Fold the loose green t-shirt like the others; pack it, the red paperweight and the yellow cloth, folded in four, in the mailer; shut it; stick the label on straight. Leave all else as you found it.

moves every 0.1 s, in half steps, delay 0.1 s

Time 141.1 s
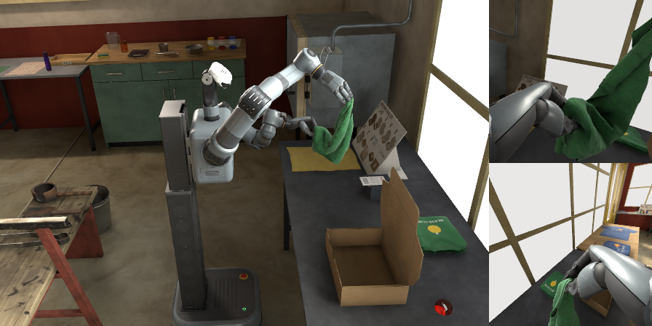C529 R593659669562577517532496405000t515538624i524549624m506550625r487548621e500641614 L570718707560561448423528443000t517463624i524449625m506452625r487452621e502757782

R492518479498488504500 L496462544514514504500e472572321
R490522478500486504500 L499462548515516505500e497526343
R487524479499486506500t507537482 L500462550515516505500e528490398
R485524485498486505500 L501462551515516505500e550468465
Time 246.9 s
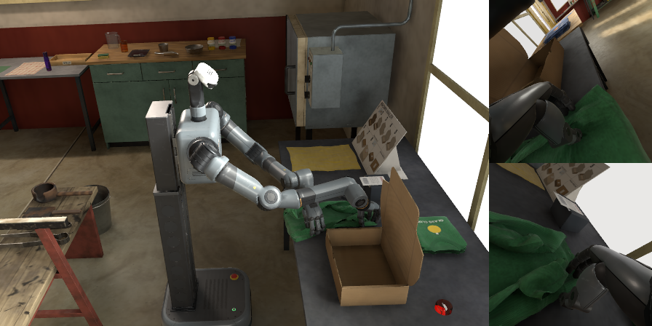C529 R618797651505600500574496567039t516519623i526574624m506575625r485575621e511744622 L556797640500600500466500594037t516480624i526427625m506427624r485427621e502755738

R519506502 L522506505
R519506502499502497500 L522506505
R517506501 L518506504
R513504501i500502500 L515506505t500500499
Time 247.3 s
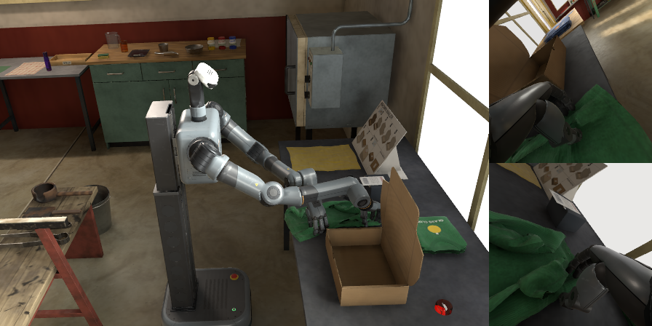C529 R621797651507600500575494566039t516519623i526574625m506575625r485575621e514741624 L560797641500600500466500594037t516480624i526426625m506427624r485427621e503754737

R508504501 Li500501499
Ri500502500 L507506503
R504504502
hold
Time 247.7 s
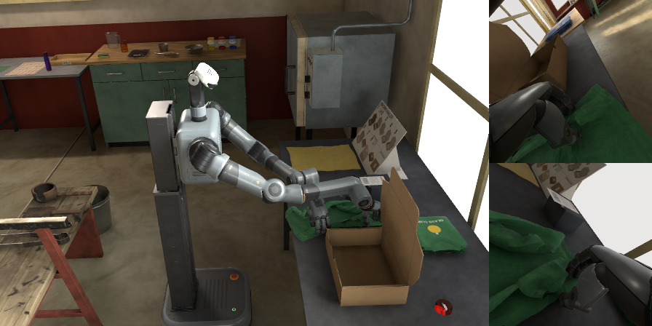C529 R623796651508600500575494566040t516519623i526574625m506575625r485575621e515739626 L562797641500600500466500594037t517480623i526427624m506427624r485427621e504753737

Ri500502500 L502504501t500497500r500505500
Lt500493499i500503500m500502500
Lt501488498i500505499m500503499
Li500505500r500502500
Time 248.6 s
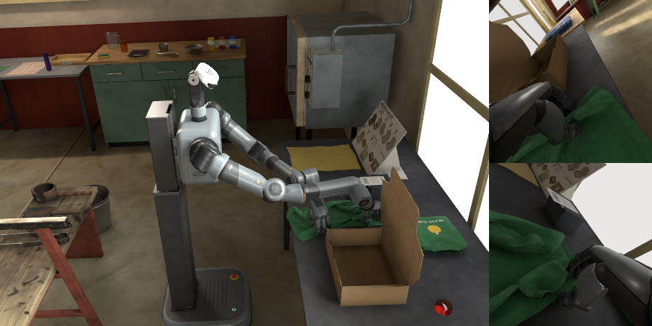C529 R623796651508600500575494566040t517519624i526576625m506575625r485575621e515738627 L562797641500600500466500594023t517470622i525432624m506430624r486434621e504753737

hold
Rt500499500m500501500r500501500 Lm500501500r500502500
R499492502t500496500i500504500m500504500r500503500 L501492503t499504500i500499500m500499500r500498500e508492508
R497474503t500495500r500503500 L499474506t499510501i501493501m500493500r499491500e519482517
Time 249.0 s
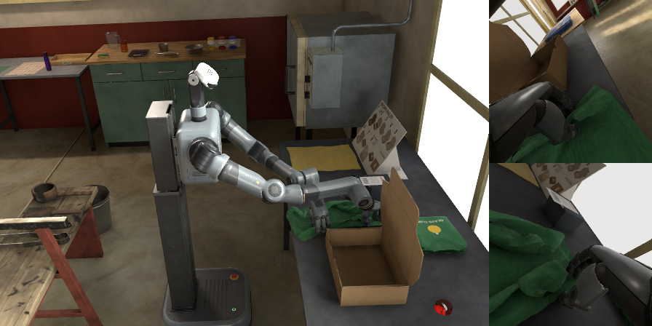C529 R623796651508600500575494566041t517519624i526576625m506575625r485576621e514739626 L562797641500600500466500594022t517471623i525432624m506432625r486437621e504753738

R485454504501498498500 L501456522500496500500t500514501i501488501m500488500r499488500e524476539
R468446503503494499500t500499500i500499500 L503446543500490500500t500513500i501489500m500489500r499489500e518486554
R455450502504490502500i500499500 L505446562498484499500t500508500r499490500e503502563
R452462500504486502500 L509454574496478498500e490512566
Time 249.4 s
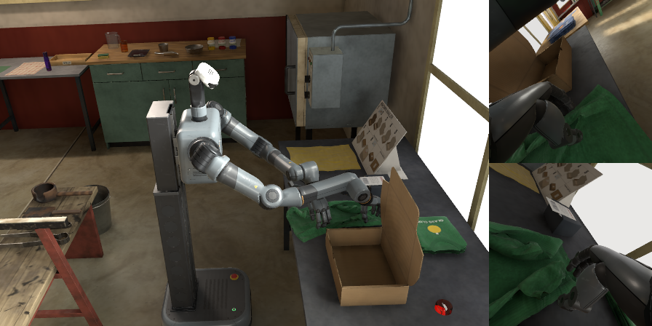C529 R619787651509600501573493567048t517515624i526579625m506579625r485578621e509744617 L562788648501600500461500592048t517485624i526421625m506420625r485424621e508750748

R448472499505484502500 L510460581494476499500
R444476499505484502500 L512464582496476500500
R438478497505484502500 L514468583498478499500
R432484491504480502500 L516470582499476497500
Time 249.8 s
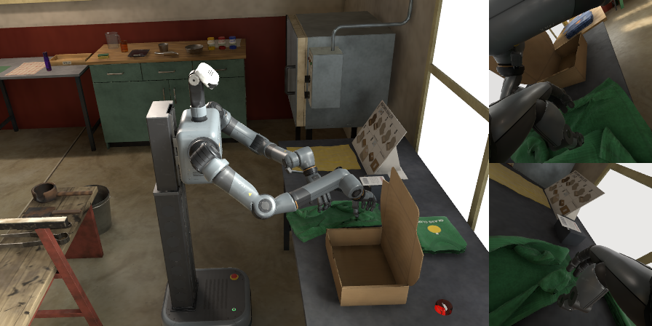C529 R609782651507600505567491574048t517515624i526579625m506579625r485578621e504748611 L564780663502600497447504585052t517488624i527419625m506419625r484419621e504753759

R424490488502476501500 L520474583499476497500
R419496486502472501500 L522480584498476499500
R416498482503472499500 L524482585498476499500
R416500482503472499500 L524482585498476499500
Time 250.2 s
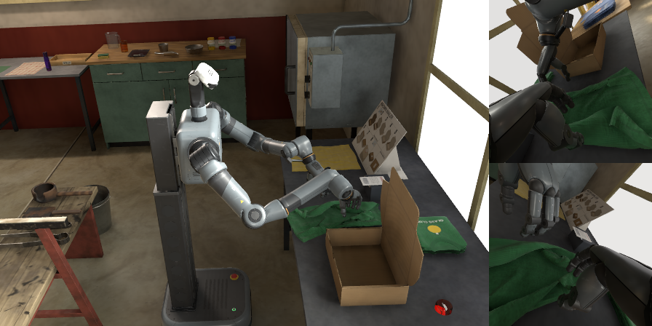C529 R591779648506599508552490585048t517515624i526579625m506579625r485578621e491753600 L569774683504600496431506573052t517488624i527419625m506419625r484419621e498754773

R415502480502470501500 L524482583499474497500
R414506477502468501500 L525484577499474497500
R417512470504468502500 L525486566498478499500
R422518463504468502500 L524488554500484500500
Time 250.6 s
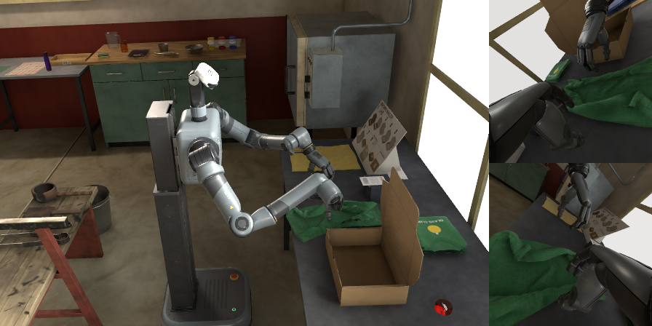C529 R572780644505599511532488594048t517515624i526579625m506579625r485578621e480756593 L574770701507600495419508558052t517488624i527419625m506419625r484419621e494754780

R429522458504468500500 L522492540502486501500
R433526453504468500500 L522496529500488500500
R442528454504470502500 L521496522500490500500
R449528458502472501500 L517496521500490500500
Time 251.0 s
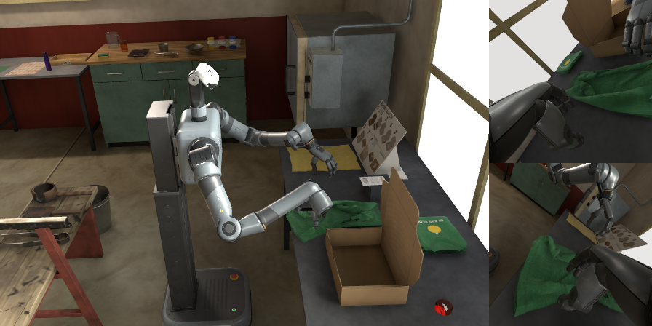C529 R557785634502599515510485598048t517515624i526579625m506579625r485578621e470756588 L579769709507600495414508550052t517488624i527419625m506419625r484419621e494753782

R461528465502476501500 L512498516501490498500
R475530473502484501500 L510500511
R485522485 L506500505500496500500
R494510495499498502500
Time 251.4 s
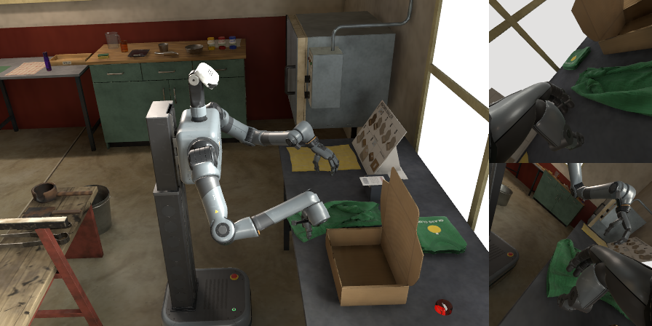C529 R550791627500599516495484599048t517515624i526579625m506579625r485578621e467756586 L582768712508600496411509545052t517488624i527419625m506419625r484419621e494753782

hold
hold
R502504501
R502508501
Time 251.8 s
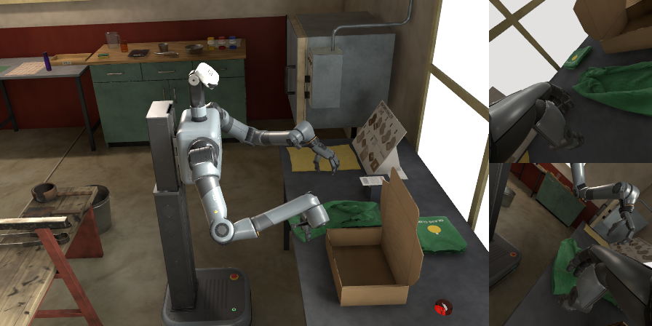C529 R549792627499599516495484599048t517515624i526579625m506579625r485578621e467755586 L582768712508600496411508544052t517488624i527419625m506419625r484419621e494753782

R504512502
R504514502
R501512503
R501510503
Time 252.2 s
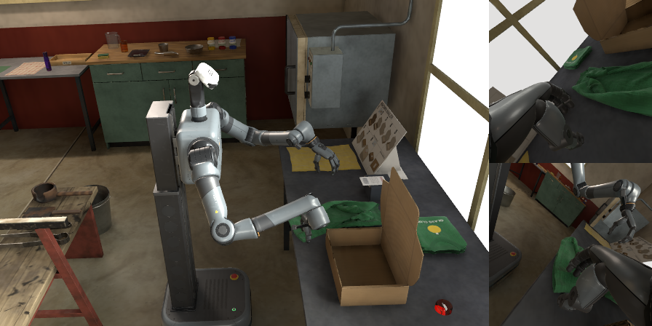C529 R550794627499599516495484599048t517515624i526579625m506579625r485578621e467756587 L582768712508600496411508544052t517488624i527419625m506419625r484419621e494753782

hold
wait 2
R500500500
R500502500
R500504500
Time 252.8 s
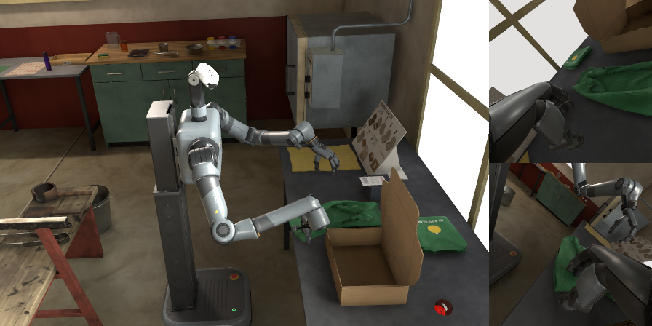C529 R550795628499599516495484599048t517515624i526579625m506579625r485578621e467756587 L582768712508600496411508544052t517488624i527419625m506419625r484419621e494753782

R500504500
R499504502
R499504502
hold
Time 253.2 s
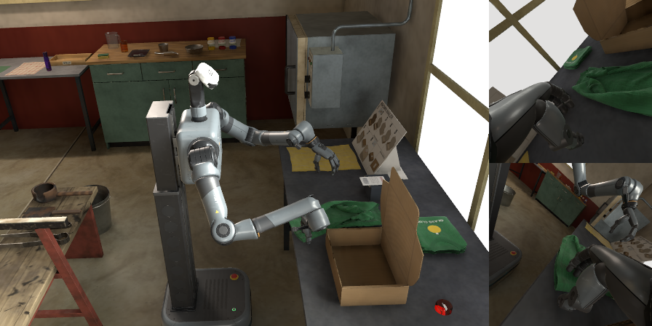C529 R550796628499599516495484599048t517515624i526579625m506579625r485578621e467757587 L582768712508600496411508544052t517488624i527419625m506419625r484419621e494753782

hold
R500502500500500500500t500505500i500496500m500495500r500495500
Ri500495500
Rt500505500i500495500m500495500r500495500
Rt500505500i500495500m500495500r500495500
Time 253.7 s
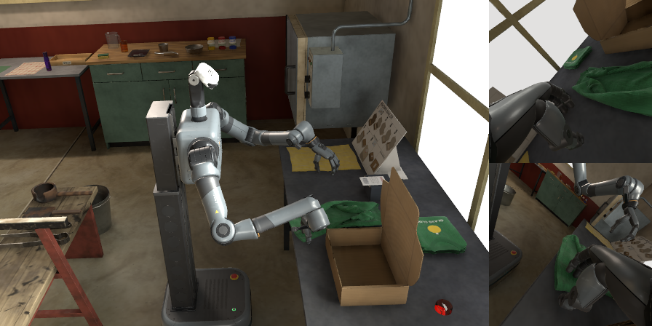C529 R550796628499599515495485599042t517517624i526576625m506575625r485575621e467756587 L582768712508600496411509545052t517488624i527419625m506419625r484419621e494753782

Rt500505500i500495500m500495500r500495500
Rt500505500i500495500m500495500r500495500
Rt500506500i500495500m500495500r500495500
Rt500506500i500495500m500495500r500495500
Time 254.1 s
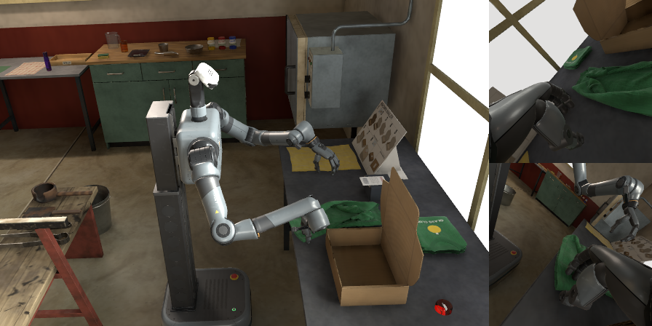C529 R550797628499599515495485599031t516522624i526570625m506569625r485569621e467757587 L582768712508600496411508544052t517488624i527419625m506419625r484419621e494753782

Rt500506500i500495500m500495500r500495500
Rt500506500i500495500m500495500r500495500
R500500500t500506500i500495500m500495500r500495500
Rt500506500i499495500m500495500r500495500
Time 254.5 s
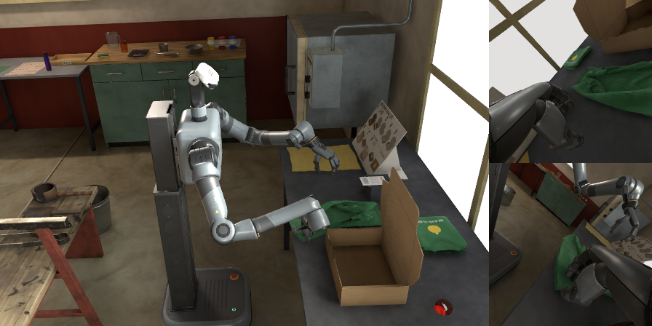C529 R550797628499599516495484599017t517530624i525563625m506563625r486562621e467757587 L582768712508600496411508544052t517488624i527419625m506419625r484419621e494753782

Rt500506500i499495500m500495500r500495500
Rt500506500i499494500m500495500r500495500
Rt500506500i499494500m500494500r500494500
R500502500t500506500i499494500m500494500r501494500
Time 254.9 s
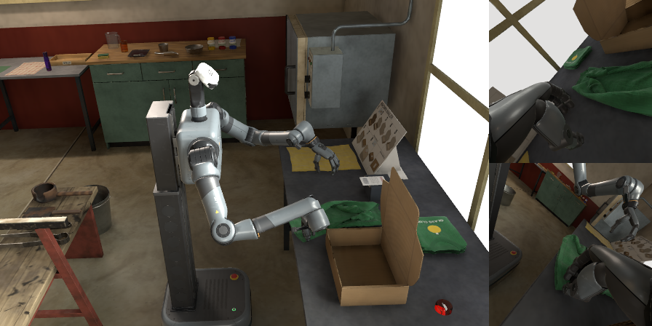C529 R550797628499599516495484599002t517538624i524556625m506556625r487555621e467757587 L582768712508600496411508544052t517488624i527419625m506419625r484419621e494753782

Rt500507499i499494499m500494499r501494500
R499502502t500506499i499494498m500494499r500495500
R499502502t502513495i499492497m500497498
Rt504525489i499486494m500494496
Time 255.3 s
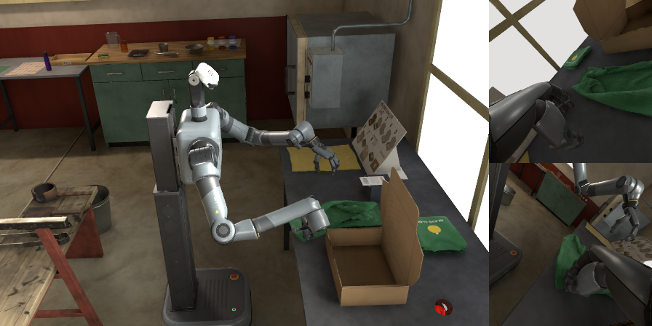C529 R550797628499599516495484599000t516541624i524552625m506551625r487549621e467757587 L582768712508600496411508544052t517488624i527419625m506419625r484419621e494753782

R500504500t506535481i498479490m500490494
Rt506533483m500490495
Rt506532483
hold
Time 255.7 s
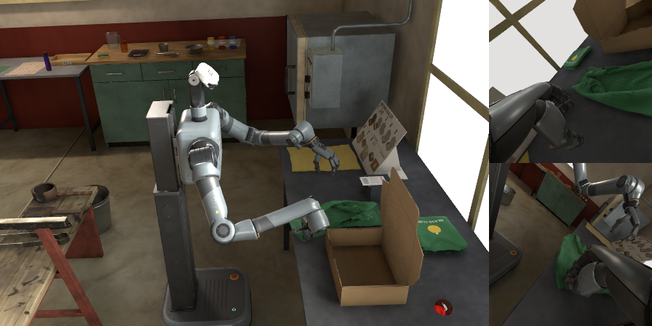C529 R550798628499599516495484599000t515546623i524551625m506551625r487548621e467757588 L582768712508600496411509544052t517488624i527419625m506419625r484419621e494753782

R500502500
R500504500
hold
hold
hold
hold
hold
hold
hold
hold
R499504502
hold
R500504500
R500504500
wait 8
R499498502497500501500
R498490504496500500500
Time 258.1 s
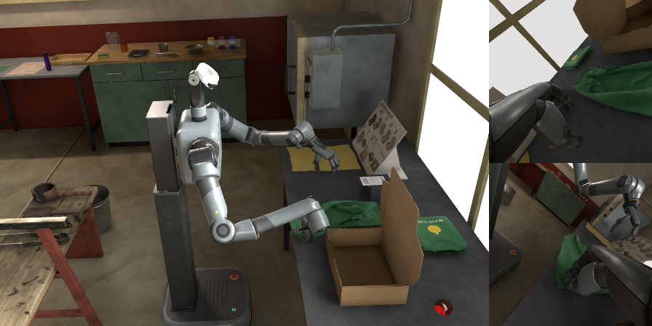C529 R550798628499599516495484599000t515546623i524551625m506551625r487548621e467757588 L582768712508600496411509544052t517488624i527419625m506419625r484419621e494753782

R499480508491500500500
R498474510489500500500
R497474516485498500500
R496476520483498499500
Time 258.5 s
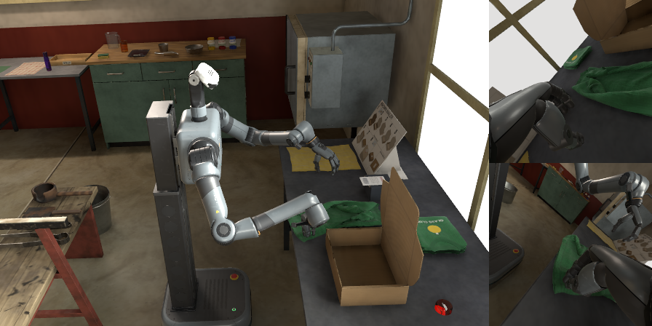C529 R550794629499600510495490599000t515546623i524551625m506551625r487548621e468756587 L582768712508600496411508544052t517488624i527419625m506419625r484419621e494753782

R497478523480498500500
R496482524480498500500t502499500i500498499m500499499r500504500
R495482526478498499500
R494486528478498499500t502502499
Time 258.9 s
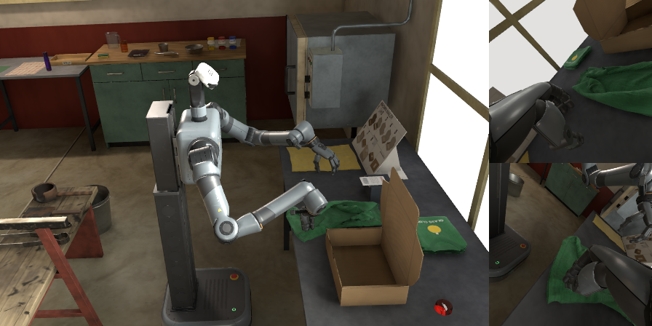C529 R549789633500600496493504600000t515545623i524552625m506551625r487548621e470754586 L582768712508600496411508544052t517488624i527419625m506419625r484419621e494753782

R495490531477498498500t502509497i500494498m500498499
R493496530477498498500t501507497i500495498
R495498526481498498500t501501499i500498499m500499500
R496498518487498499500i500499499m500499500
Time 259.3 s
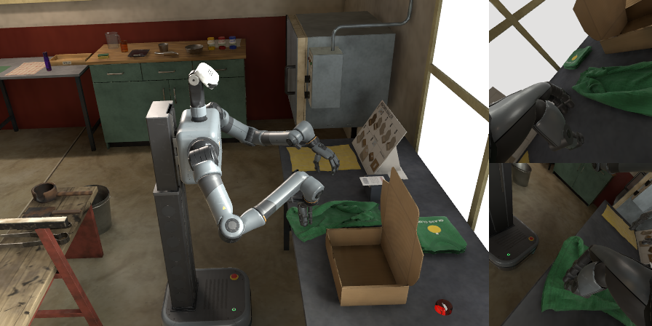C529 R548787639502597477492523597000t516543623i524552625m506551624r487551621e476752587 L582768712508600496411508544052t517488624i527419625m506419625r484419621e494753782

R498498510t501503499i500498499
R498500504498500499500
R500500500
hold
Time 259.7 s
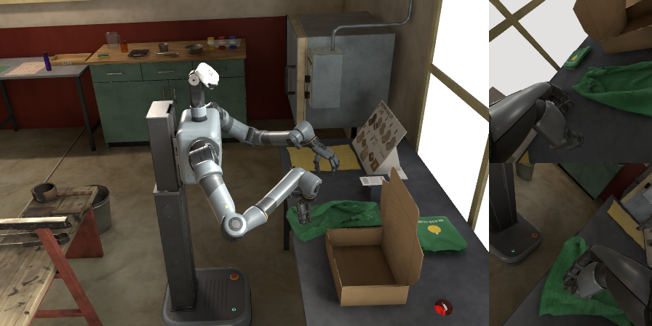C529 R547787641502596472492528596000t516542623i524552625m506551625r487552621e477751587 L582768712508600496411508544052t517488624i527419625m506419625r484419621e494753782

Rt500502499i500498500
R501500494504500502500t500495500i500505501m500507501r499507500
R503502488508500501500t500482501i501516502m500519502r498518501
R504506480513498501500t500473500i502524500m500521500r498520500
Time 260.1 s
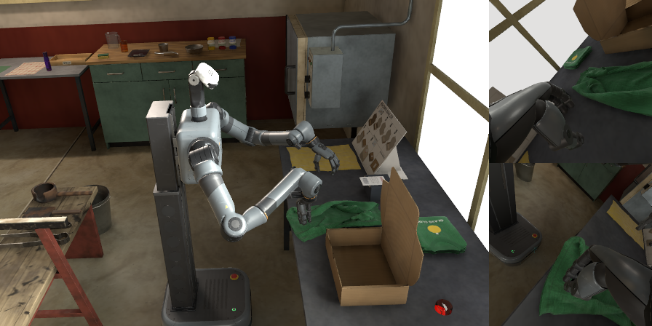C529 R548787640502597474492526596000t516540623i524555625m506555625r487555621e477751587 L582768712508600496411509544052t517488624i527419625m506419625r484419621e494753782

R506506476515498500500i502521499m500520499r498519499
R507506475515498500500r499512499
R507506475517498501500
R505508474519498502500
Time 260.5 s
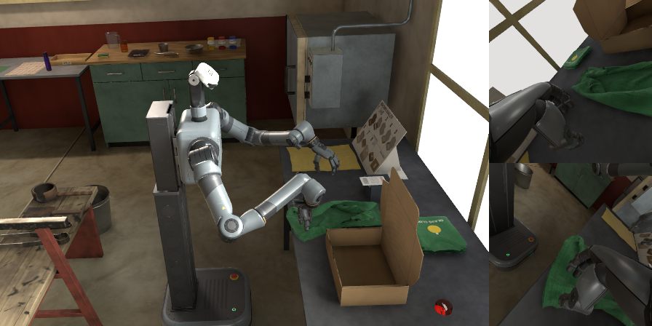C529 R549788636502599485490515598046t516515623i526578625m506578625r485578621e474752586 L582768712508600496411509544052t517488624i527419625m506419625r484419621e494753782

R507510475517500501500t501500501i500499500
R508514477514500502500i500499500
R505516483513500501500
R505514489509500500500
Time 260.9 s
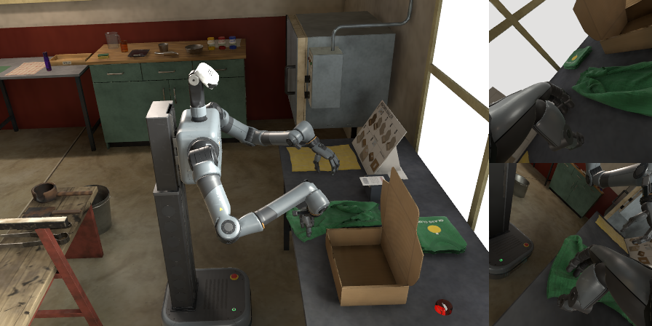C529 R550791631500600499489501599047t517515624i526578625m506578625r485579621e471753586 L582768712508600496411508544052t517488624i527419625m506419625r484419621e494753782

R503512493506500501500
hold
R501502498
hold
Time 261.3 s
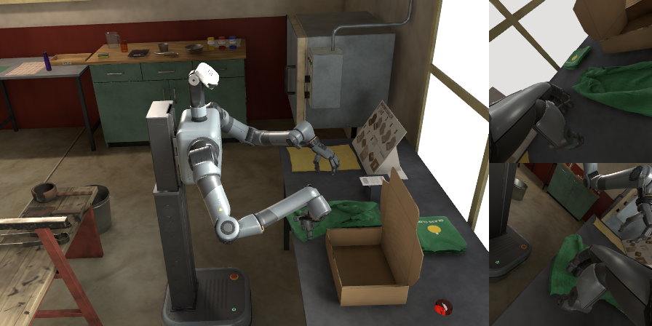C529 R551793630500600502489498599047t517515624i526578625m506578625r485579621e471753586 L582768712508600496411508544052t517488624i527419625m506419625r484419621e494753782

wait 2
R500502500
R500506500
R500510500
R498512499
R498512499
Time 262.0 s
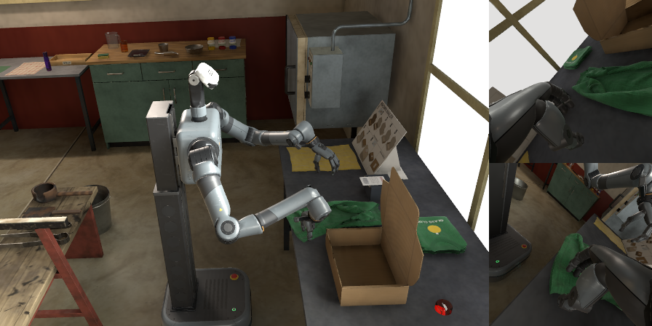C529 R551795630500600501489499599047t517515624i526578625m506578625r485579621e471754586 L582768712508600496411508544052t517488624i527419625m506419625r484419621e494753782

R500508500
R500504500
hold
hold
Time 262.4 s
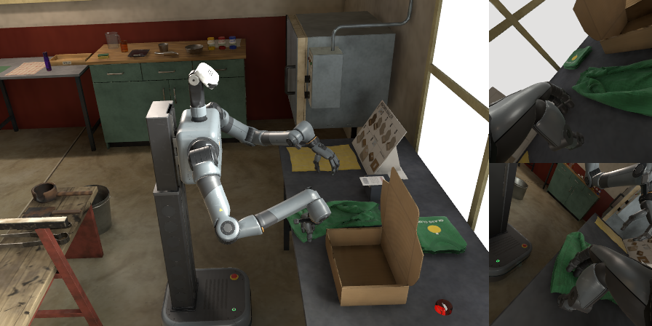C529 R551796630500600501489499599047t517515624i526578625m506578625r485579621e471754586 L582768712508600496411508544052t517488624i527419625m506419625r484419621e494753782

hold
R500502500
hold
R499504502
R499504502
R500504500
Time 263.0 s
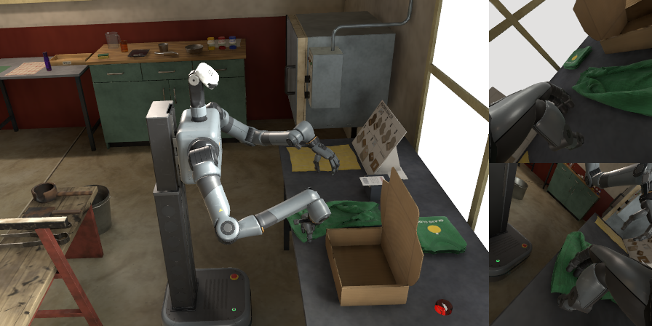C529 R551797630500600501489499599047t517515624i526578625m506578625r485579621e471754587 L582768712508600496411508544052t517488624i527419625m506419625r484419621e494753782

hold
R500502500
R500504500
R500506500
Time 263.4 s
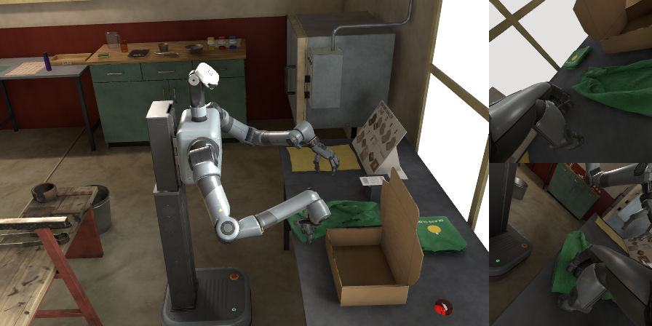C529 R551797630500600501489499599047t517515624i526578625m506579625r485579621e471754587 L582768712508600496411508544052t517488624i527419625m506419625r484419621e494753782

hold
R500504500
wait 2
Rt500505500i500495500m500495500r500495500
hold
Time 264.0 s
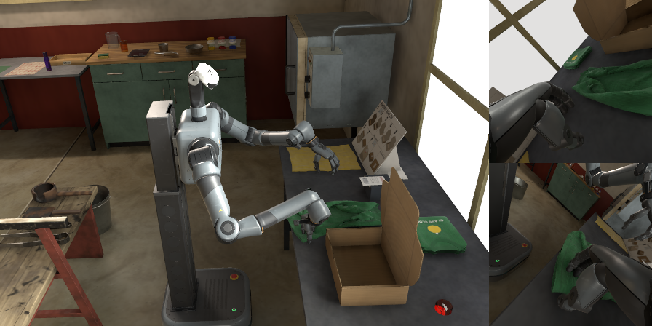C529 R551798630500600501489499599047t517515624i526578625m506578625r485579621e471754587 L582768712508600496411509544052t517488624i527419625m506419625r484419621e494753782

Rt500505500i499494500m500495500r500495500
Rt500505500i499494500m500495500r500495500
Rt500505500i499494500m500495500r500495500
Rt500505500i499494500m500495500r500495500
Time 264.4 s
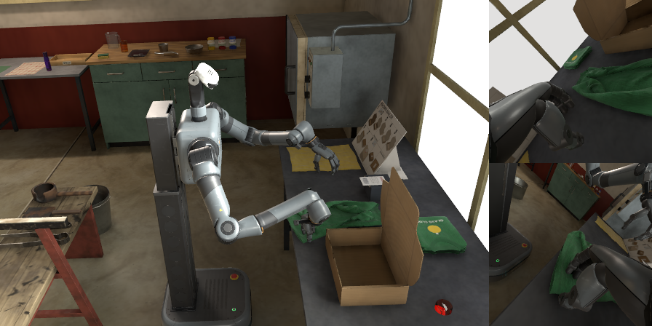C529 R551797630500600501489499599038t517518624i526572625m506572625r485573621e471754587 L582768712508600496411509544052t517488624i527419625m506419625r484419621e494753782

Rt500506500i499494500m500495500r500495500
R500506500t500506500i499493500m500495500r500495500
Rt500506500i499493500m500495500r500495500
Rt500506499i499492499m500495500r500495500
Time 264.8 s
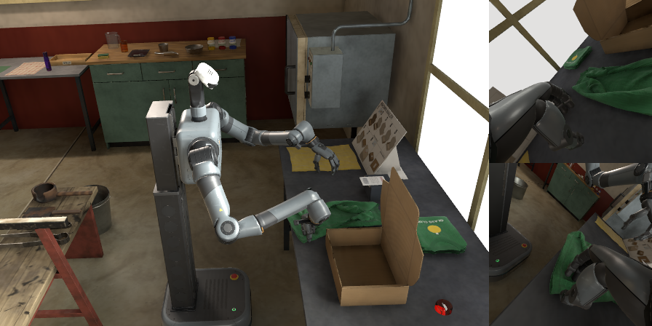C529 R551797630500600502489498599026t517524624i525566625m506566625r486566621e471754587 L582768712508600496411509544052t517488624i527419625m506419625r484419621e494753782

R499508497t500507499i499492499m500495500r500495500
R499508497500500500500i499493500m500495500r500495500
R499506497t500504500i499494500m500495500r500495500
Rt500504500i499493499m500495500r500495500
